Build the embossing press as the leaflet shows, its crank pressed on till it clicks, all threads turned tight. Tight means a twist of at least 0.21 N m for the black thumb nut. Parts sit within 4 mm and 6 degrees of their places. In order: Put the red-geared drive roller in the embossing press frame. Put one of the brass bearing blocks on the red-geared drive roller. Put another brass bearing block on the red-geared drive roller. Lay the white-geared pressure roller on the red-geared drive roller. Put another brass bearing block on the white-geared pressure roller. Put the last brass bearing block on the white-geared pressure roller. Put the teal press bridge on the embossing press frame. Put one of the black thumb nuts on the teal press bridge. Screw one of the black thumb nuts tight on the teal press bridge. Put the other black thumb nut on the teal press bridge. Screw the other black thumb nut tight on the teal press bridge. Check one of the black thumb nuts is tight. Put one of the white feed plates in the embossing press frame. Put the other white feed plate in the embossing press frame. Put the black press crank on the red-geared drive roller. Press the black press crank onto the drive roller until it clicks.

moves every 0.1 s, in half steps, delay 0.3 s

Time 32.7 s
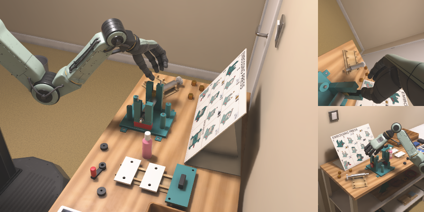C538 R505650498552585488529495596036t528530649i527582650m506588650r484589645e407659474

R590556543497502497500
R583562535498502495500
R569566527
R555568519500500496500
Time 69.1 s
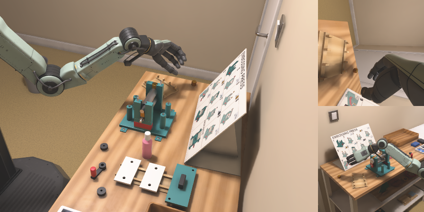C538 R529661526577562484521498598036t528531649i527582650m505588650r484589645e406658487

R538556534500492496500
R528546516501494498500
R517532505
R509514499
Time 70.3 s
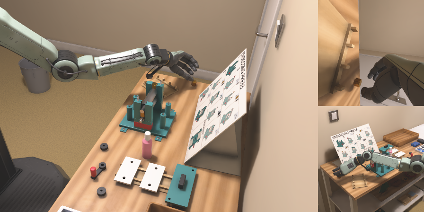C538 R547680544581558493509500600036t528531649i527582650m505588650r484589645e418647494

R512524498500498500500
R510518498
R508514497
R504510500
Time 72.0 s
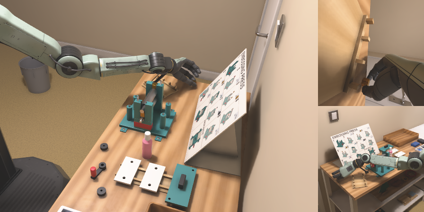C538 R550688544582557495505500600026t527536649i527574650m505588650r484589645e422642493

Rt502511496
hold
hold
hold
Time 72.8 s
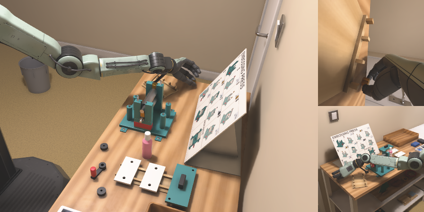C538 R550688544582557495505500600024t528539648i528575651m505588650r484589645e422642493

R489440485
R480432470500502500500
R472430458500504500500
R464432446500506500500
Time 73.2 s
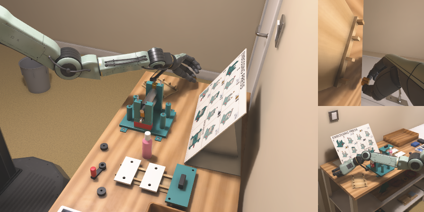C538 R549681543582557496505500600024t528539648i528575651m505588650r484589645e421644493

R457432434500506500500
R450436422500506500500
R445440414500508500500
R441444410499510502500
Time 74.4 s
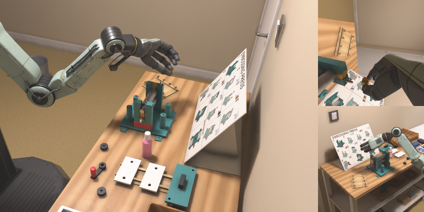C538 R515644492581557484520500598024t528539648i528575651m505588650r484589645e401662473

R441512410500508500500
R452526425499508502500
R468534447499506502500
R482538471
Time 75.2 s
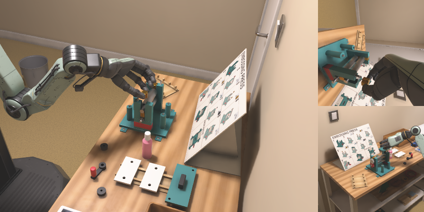C538 R494649460579557476529500596024t528539648i528575651m505588650r484589645e384670462

hold
hold
hold
hold
R500500500e495496502
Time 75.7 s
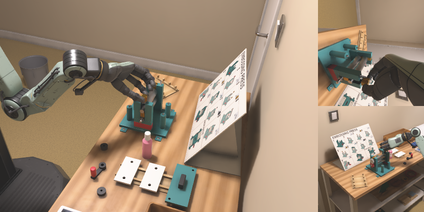C538 R494652460578557476529500596024t528539648i528575651m505588650r484589645e382671462

Re490488504
Re484482506
R499502502e480478507
Re477474508
Re477470508
Re477468508
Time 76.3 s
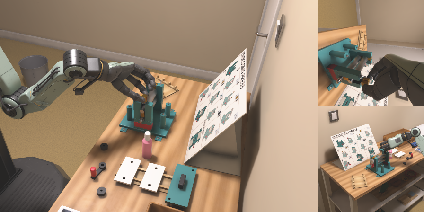C538 R494652460578557476529500596024t528539648i528575651m505588650r484589645e380669463

Re480470507
R498500499e482474506
Re488478503
R500498500e492484503
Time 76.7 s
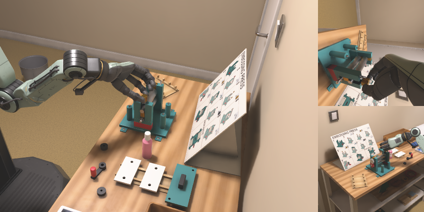C538 R494652460578557476529500596024t528539648i528575651m505588650r484589645e375662465

R500498500e495490502
hold
hold
hold
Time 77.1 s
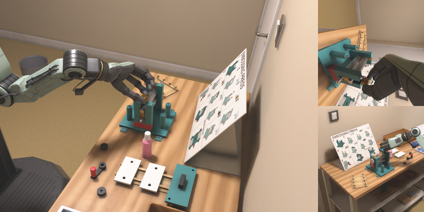C538 R494652460578557476529500596024t528539648i528575651m505588650r484589645e372657466

R500500500498498499500
R498502499498496499500
R498504499499494497500
R498506499497494497500
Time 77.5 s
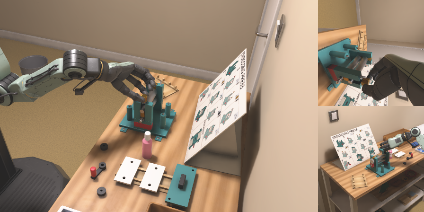C538 R494652460579557476529500596024t528539648i528575651m505588650r484589645e372657466

R498510499496496498500
R498512499
R500516500
R500518500
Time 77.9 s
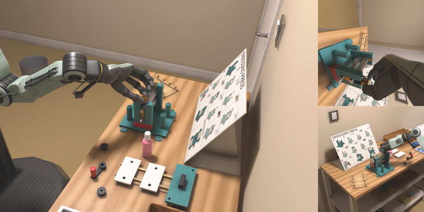C538 R494653460580555478525502597024t528539648i528575651m505588650r484589645e371657465

R500516500
R500514500
hold
R500504500
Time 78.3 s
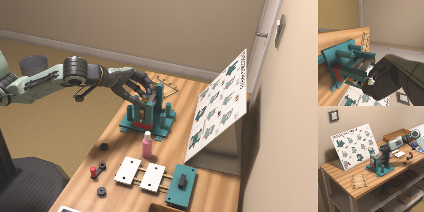C538 R494657460581555478525502597023t528539648i528575651m505588650r484589645e370657466

hold
hold
hold
Rt503494500i500505500
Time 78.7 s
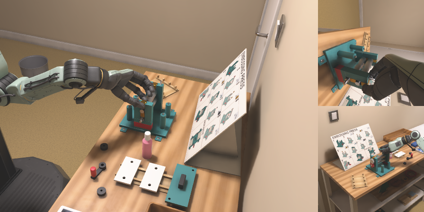C538 R494658460580555478525502597024t528539648i528575651m505588650r484589645e369657466

Rt505491500i500508500
Rt506489500i500508500
Rt501495500i500504500
Rt496500500i500499499
hold
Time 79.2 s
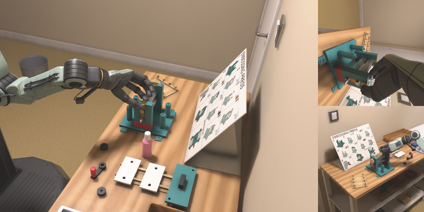C538 R494658460581555478525502597032t532533648i528581651m505588650r484589645e369657466

Rt496501501
hold
Rt498500500
Rt499500500
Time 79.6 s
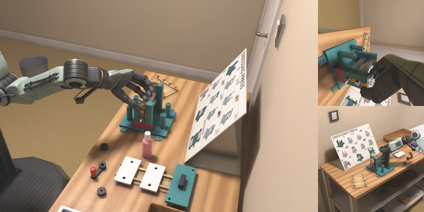C538 R494658460581555478525502597035t529531649i528581650m505588650r484589645e369657466

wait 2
R498498499
R496492500
R493482501
R490472502
R488466503
R488468503
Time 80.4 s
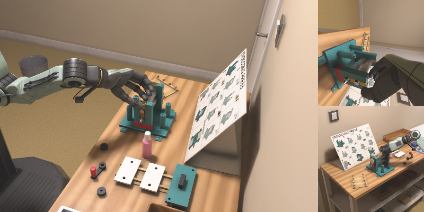C538 R493657460581555478525502597035t528530649i528581650m505588650r484589645e369657466

R493478501
R497490501
hold
hold
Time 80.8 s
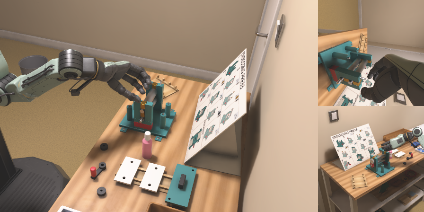C538 R491650460581555478525502597035t528530649i528581650m505588650r484589645e370657466

hold
Rt499499500i499502501m500499500
Rt498490502i498512503m500490496r500494498
Rt495474502i495529502m501474476r501477485
Rt494467500i494533499m502467453r502463462
Rt494468497i494530496m502477448r502468445
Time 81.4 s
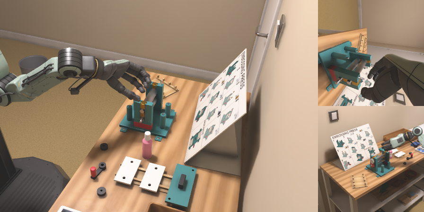C538 R491650460581555478525502597036t527530649i527582650m505588650r484589645e370657466

R500498500t496480496m502491467r502483456
Rt498489497i498508498m501497489
Rm500500496r501499492
Rr500501494
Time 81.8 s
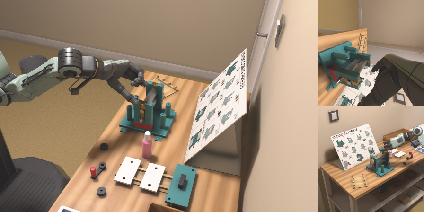C538 R491650460581555478525502597074t521493649i520621650m507553597r486549597e370657466

R502500496t500505501i500497501
R503500493t500509501i500494501m500500499
R510500476t500511501i500491501
R522500453t500511500i500490500
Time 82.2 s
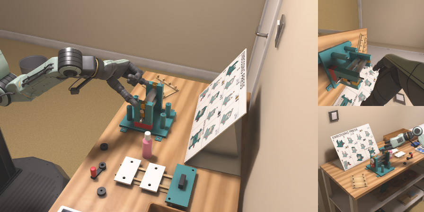C538 R491650460581555478525502597082t519487647i519624649m508553590r487548581e370657466

R532506429502500501500t500510500i500490500
R542516407502502501500t500511500i500490500
R547528394t500511500i500490500
R548536392501502503500t500506500i500489500
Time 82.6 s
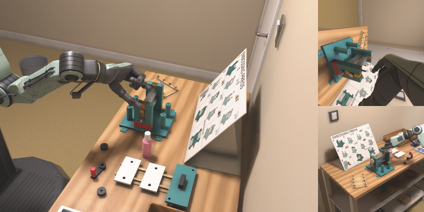C538 R494650453581555478525502597062t520501649i519612650m508553590r486548580e373656463

R547542394t500504500i500495500
R547546394500504500500t500504500i500496500
R545546400500504500500
R541542409t500505500i500493500m500500499r500500499
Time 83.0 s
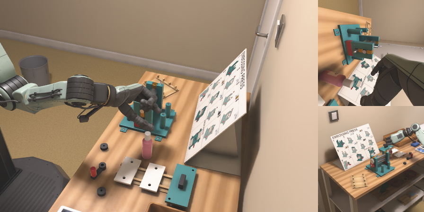C538 R505656430580557479525501597045t520511649i519599650m508553590r486548580e383651453

R538540416499502502500t500501500i500499500m501500500r501500500
R534542430499504502500m500500501r500500501
R533542442m500500501r500500501
R528538460
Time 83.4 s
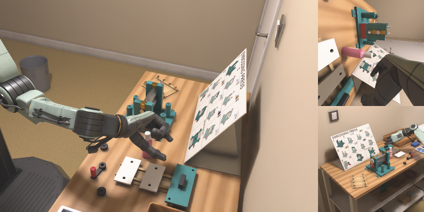C538 R514666408579557478527500596038t520516649i520594650m508553589r486548579e393643441

R522534479
R514524493
R507512499
R502504501
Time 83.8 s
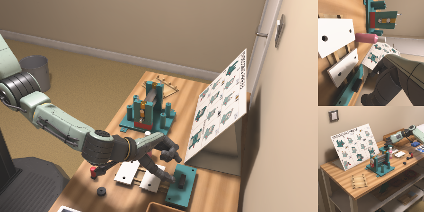C538 R521675396579557477528500596040t519515649i519596650m508553590r487548580e401634432

hold
hold
hold
R502502501502500501500
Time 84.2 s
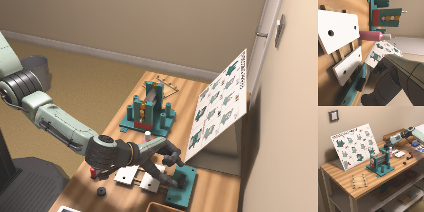C538 R522678396579557477528500596040t519515649i519596650m508553590r487548580e404632431

R503506499
R507514499
R512520498
R514522497
R512522497
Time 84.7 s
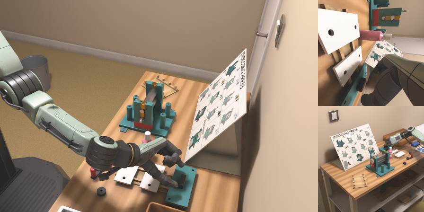C538 R523679396579558477528500596040t519515649i519596650m508553590r487548580e404631430

R510520498
R505516498
R503508499
R502504501
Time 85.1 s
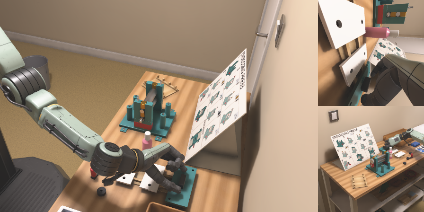C538 R526684395579558477528500596040t519515649i519596650m508553590r487548580e408627428

hold
hold
hold
Rt500504500i500497500
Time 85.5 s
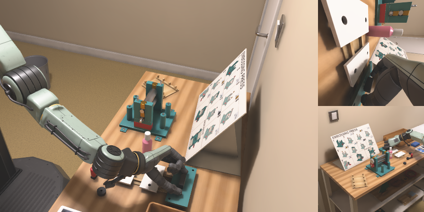C538 R526685395579558477528500596040t519515649i519596650m508553590r487548580e409625427

Rt500505500i500495500
Rt500505500i500495500
Rt500504500i500495500
Rt500504500i500495500
Ri500495500
Rt500504500i500495500
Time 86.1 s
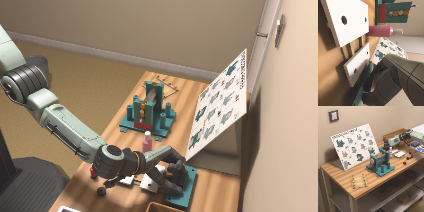C538 R526685395578558477528500596033t520520649i520592650m508553590r487548580e410625427

Rt500504500i500495500
Rt500504500i500495500
Rt500501500i500498500
Rt501509498i501490498m500500498r500500498
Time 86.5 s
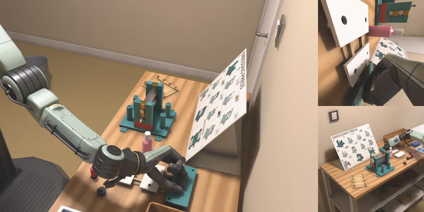C538 R526685395578558477528500596026t519524649i520586650m508553590r487548580e410625427

Rt502519496i503481495m500499496r500500496
Rt502525494i504475493
Rm500500496r500500496
Rt502526494i504475493m500500496r500500497
R500498500m500500496r500500497
R500490500m500500496r500500497
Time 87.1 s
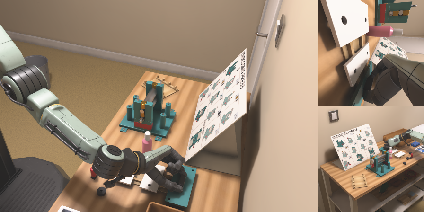C538 R526685395578558477528500596022t520526648i520583650m508552586r487548576e410625427

R500478500
R497456501m500500496r500501497
R493432501
R485416504m500501497r500501497
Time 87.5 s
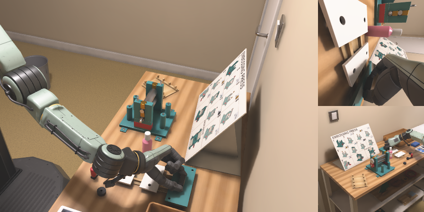C538 R526684395578558477528500596022t520527649i521583650m508552581r487548572e409625427

R478412510
R475414513m500501498r500501498
R470420524
R463428536
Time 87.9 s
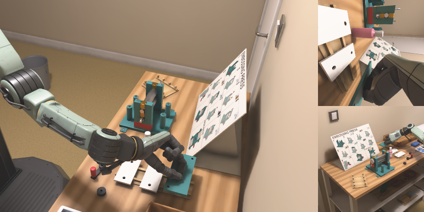C538 R524669396578558477528500596022t520527649i521583650m508553577r487550569e405630430

R458434547m500501500r500502499
R454444563
R449454578
R448464595500500500500
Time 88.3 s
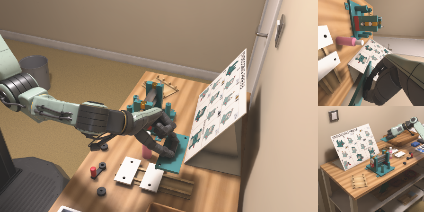C538 R516652402578558477528500596022t520527649i521583650m508553576r487550568e400636434

R451472610
R455482622501500498500
R461488627
R473492630
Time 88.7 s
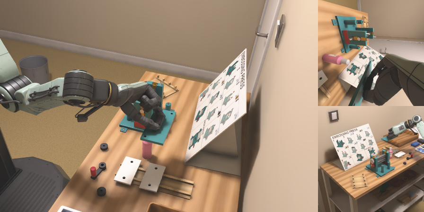C538 R505643420578558476529501596023t520527649i521583650m508554576r487552567e392645443

R483496632
R492500627502500501500
R497504620
R500510598
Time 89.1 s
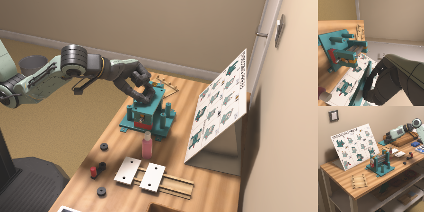C538 R498640448578557476530500596023t520527649i521583650m508554576r487552567e383652457

R503518571t503525493
R502524540
R502526516
R500520504
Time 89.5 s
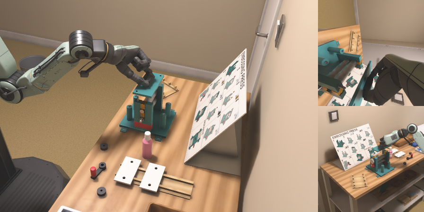C538 R497642472578558475530500595023t520527649i521583650m508554576r487552567e378655467

R498510499
R498502499
hold
hold
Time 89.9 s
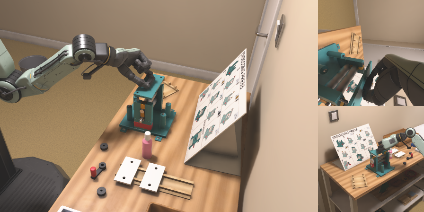C538 R498647476578558476530500595023t521527649i521584650m508554576r487552567e375656469

R500500500498500499500
R500502500
R500504500499500497500
R500506500499498497500
R500508500
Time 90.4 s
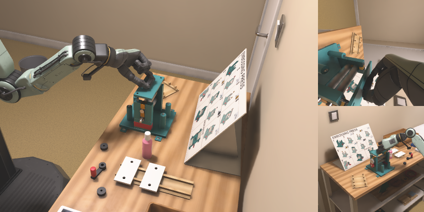C538 R498648476578557475530500596023t521527649i521584650m508554576r487552567e375656469

R498510499
R498510499
R499510502
R499510502
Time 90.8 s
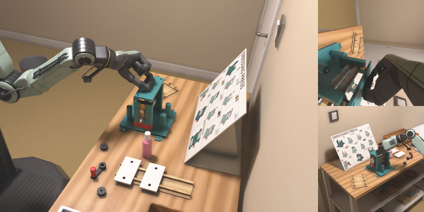C538 R498650476579556476529501596023t521527649i521584650m508554576r487552567e374657470

R498508499
R498508499
R500508500
R500506500
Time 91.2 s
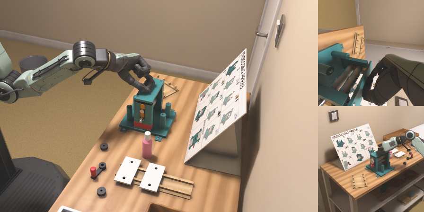C538 R498652476579556476529501596023t521527649i521584650m508554576r487552567e372657470

hold
hold
hold
R500500500t501513497i501487497
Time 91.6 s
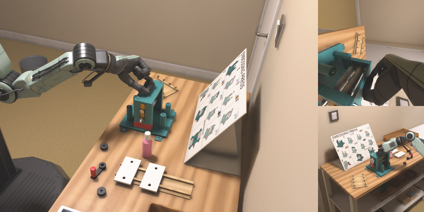C538 R498654476579556476529501596023t521527649i521584650m508554576r487552567e371657470

Rt501500500i500499500
Rt500499500i500501500
hold
Rt500500499i500501500
Rt500499500
Rt500496500i500505500m500500501r500500501
Rt499492500i499509499m500499506r500498505
Rt499495500m500498509r500498506
Ri499504500m500498509r500499506
Rt499500500i499500500m500500507r500499506
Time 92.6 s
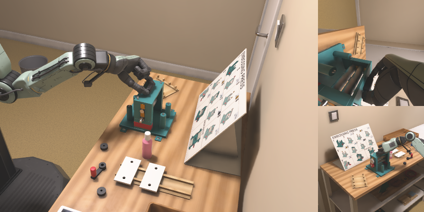C538 R498654476579556476529501596028t521523648i521587650m508554576r487552567e371657470

Rr500499506
R498498499m500500503r500498505
R497494501
R492486503m500500501
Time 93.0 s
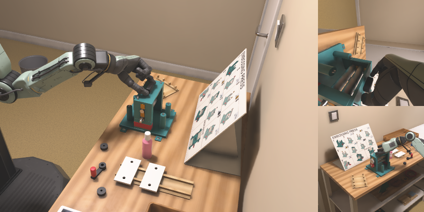C538 R498654476579556476529501596036t520518648i520594650m508552587r487550575e371657470

R485474504
R482466506
R482462506
R485468504
